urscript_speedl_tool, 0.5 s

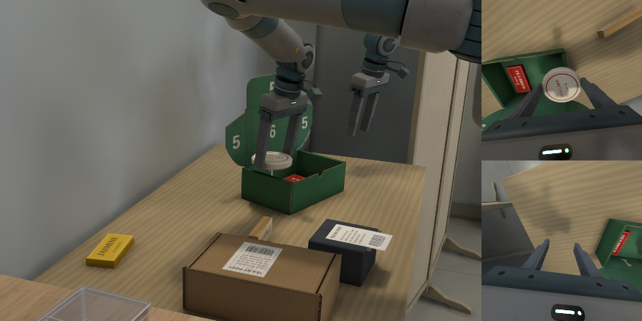R 350 442 1696, -13 98 12, -66 0 -75, 64. L 93 448 1418, -13 98 11, -66 -1 -75, 99. Base. Camera 573, 1 31 95, 100 -3 0

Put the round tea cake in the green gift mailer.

speedl(in_tool([0.000, -0.002, 0.000, 0.00, 0.00, 0.00]), a=5) # right
rq_move(128) # right
speedl(in_tool([-0.008, -0.089, 0.116, 0.00, 0.00, 0.00]), a=5) # left
rq_move(64) # left
set_base([0.000, 0.000, 0.000])
